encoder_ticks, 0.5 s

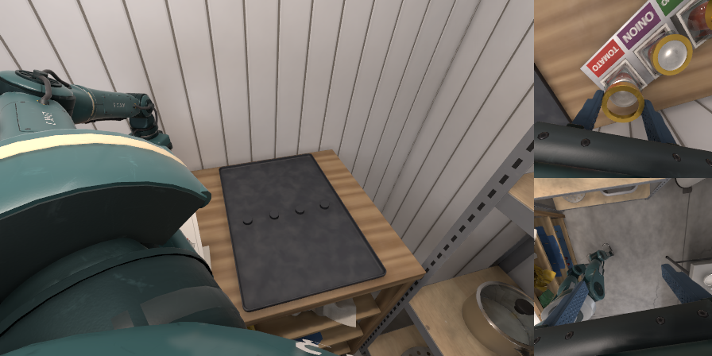R joints 77 140 -42 135 -54 108 -155, 113 -427 437, 0 0 -100, -34 -94 0, 110. L joints 82 94 -117 54 -67 64 166, 217 747 128, -1 0 -100, -53 85 0, 56. Torso joints 499. Base. Head 50 42. Camera 83 64 634, 48 57 -67, 77 -64 0
2922,3638,1565,3587,1437,3280,289,110,2979,3119,720,2659,1280,2771,3938,56,499,0,0,2048,2617,2525

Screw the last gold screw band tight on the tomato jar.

2922,3638,1565,3587,1437,3280,290,110,2968,3110,706,2647,1302,2751,3935,46,499,0,0,2048,2615,2525
